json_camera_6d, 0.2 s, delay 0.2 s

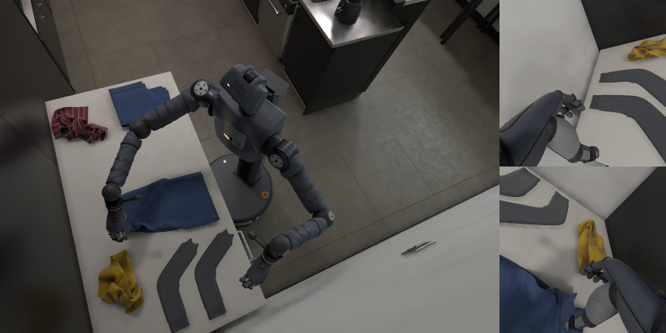R -567 280 1343, -12 41 90, 7 91 -41, 82, tips 15 -2 125, 21 94 126, 4 95 125, -12 94 122, -28 96 107. L -7 421 1189, -27 34 90, 49 -76 44, 69, tips 15 -5 125, 22 -88 125, 4 -89 125, -12 -90 122, -27 -88 110. Base. Camera 2252, 11 -41 -90
{"right": {"position": [-0.567, 0.280, 1.343], "rotation": [0.991, -0.016, 0.135, 0.070, 0.910, -0.409], "gripper": 0.082, "thumb": [0.015, -0.002, 0.125], "index": [0.021, 0.094, 0.126], "middle": [0.004, 0.095, 0.125], "ring": [-0.012, 0.094, 0.122], "little": [-0.028, 0.096, 0.107]}, "left": {"position": [-0.007, 0.421, 1.189], "rotation": [-0.831, -0.555, -0.038, 0.486, -0.758, 0.436], "gripper": 0.069, "thumb": [0.015, -0.005, 0.125], "index": [0.022, -0.088, 0.125], "middle": [0.004, -0.089, 0.125], "ring": [-0.012, -0.090, 0.122], "little": [-0.027, -0.088, 0.110]}, "base": [0.000, 0.000, 0.000]}

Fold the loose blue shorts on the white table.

{"right": {"position": [-0.568, 0.286, 1.349], "rotation": [0.986, -0.058, 0.154, 0.116, 0.908, -0.403], "gripper": 0.069, "thumb": [0.015, 0.006, 0.125], "index": [0.021, 0.087, 0.125], "middle": [0.004, 0.088, 0.125], "ring": [-0.012, 0.088, 0.122], "little": [-0.028, 0.089, 0.109]}, "left": {"position": [-0.007, 0.421, 1.189], "rotation": [-0.831, -0.555, -0.038, 0.486, -0.757, 0.436], "gripper": 0.069, "thumb": [0.015, -0.005, 0.125], "index": [0.021, -0.089, 0.125], "middle": [0.004, -0.089, 0.125], "ring": [-0.012, -0.090, 0.122], "little": [-0.027, -0.091, 0.108]}, "base": [0.000, 0.000, 0.000]}
